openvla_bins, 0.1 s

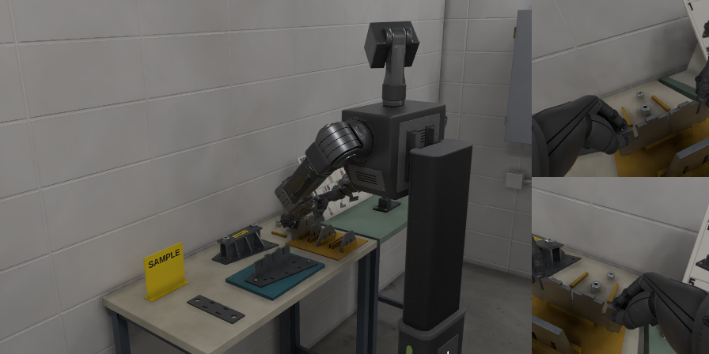R 214 157 2210, -34 94 -1, -73 -26 63, 1, tips 12 31 105, 21 43 106, 5 45 105, -8 34 52, -17 33 47. L 111 195 2094, 23 73 65, 79 24 -56, 1, tips 13 -31 104, 20 -44 106, 5 -45 105, -8 -33 52, -18 -33 47. Base. Camera 870, -3 -96 -29

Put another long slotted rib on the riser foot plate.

129 123 126 128 128 128 0 128 128 128 128 128 128 128 128 128 128 128 128 128 128 128 128 123 126 128 128 128 0 128 128 128 128 128 128 128 128 128 128 128 128 128 128 128 128 128 128
